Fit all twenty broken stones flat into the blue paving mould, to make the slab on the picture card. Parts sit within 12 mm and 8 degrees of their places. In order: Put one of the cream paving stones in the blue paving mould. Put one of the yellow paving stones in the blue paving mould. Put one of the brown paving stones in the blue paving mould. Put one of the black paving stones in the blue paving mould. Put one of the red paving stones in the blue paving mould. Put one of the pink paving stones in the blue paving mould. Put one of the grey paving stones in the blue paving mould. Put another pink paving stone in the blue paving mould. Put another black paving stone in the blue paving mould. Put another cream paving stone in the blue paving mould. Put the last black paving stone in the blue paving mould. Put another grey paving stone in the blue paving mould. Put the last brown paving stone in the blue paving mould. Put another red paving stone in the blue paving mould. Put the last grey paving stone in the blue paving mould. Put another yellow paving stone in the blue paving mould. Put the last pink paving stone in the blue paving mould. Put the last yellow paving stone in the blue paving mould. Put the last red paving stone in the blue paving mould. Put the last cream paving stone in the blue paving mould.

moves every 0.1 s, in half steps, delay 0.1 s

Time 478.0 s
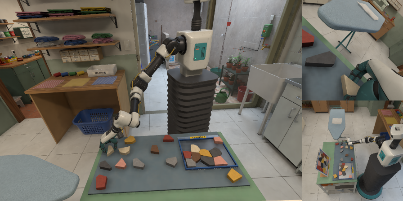C530 R430658391500600500402500480032t515524624i523571625m506570625r490540563l479539557e473592475

R511452498500496500500r500500497l500500498
R526442493500492500500m500496499r500500497l500500498
R553454489500484500500t502510498l500500498
R583474482500474500500t502512498r500501497l500501498
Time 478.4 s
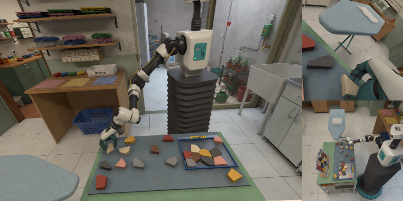C530 R434649390500600500403500476030t515524624i523570625m506569625r491540559l479540554e468587478

R611490477500464500500l500501498
R626496472500458500500
R634498470500456500500r499501499l500501499
R635498469500456500500
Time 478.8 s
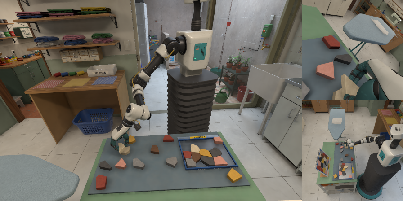C530 R456648386500600500413500451030t515524624i523570625m506568625r491541557l479541552e477596479

R635496469500456500500
R638496468500456500500r500502499
R638498468501454498500
R635498469501454498500
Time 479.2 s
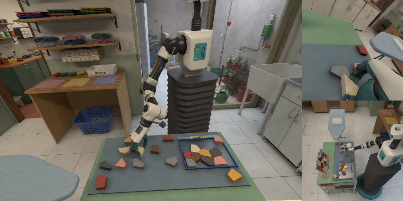C530 R484648379500600500432500427030t515524624i523570625m506568625r490542556l478541551e496608477

R635498469498456499500
R634498470498456499500
R636498471500454500500
R634496470500456500500
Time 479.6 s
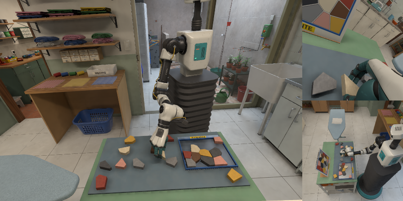C530 R512648373500600500459500409030t515524624i523570625m506568625r490543556l478541551e518614473

R634496470498456499500
R636498471499456497500
R626498475501458498500
R611498477500464500500
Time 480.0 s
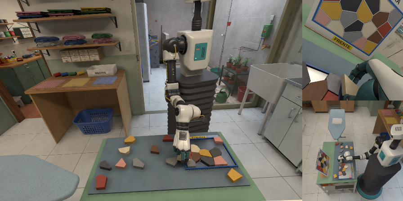C530 R540648366500600501489501401030t515524624i523570625m506568625r490543556l478541551e538614468

R583500482498472499500
R554504490498482499500
R527504496
R509502501500496500500
